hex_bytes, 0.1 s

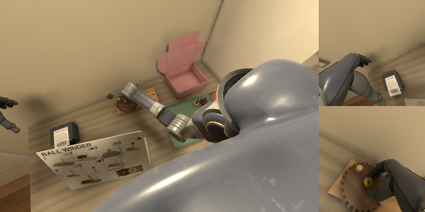R -213 732 435, -8 99 -12, -35 8 93, 20, tips 13 29 124, 24 66 125, 6 62 124, -10 40 64, -21 40 58. L -500 405 176, 0 100 0, 55 0 -84, 96, tips 15 12 123, 21 -106 124, 4 -106 125, -13 -107 122, -28 -104 102. Base. Head -33 62. Camera 795, 0 88 47, 100 0 0

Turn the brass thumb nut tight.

8027FC8087B782CA58F378008008008008008007F47F17FB8008007F0800800800800800800800800800000800800800800800800800800800800800800800800800800800800800800
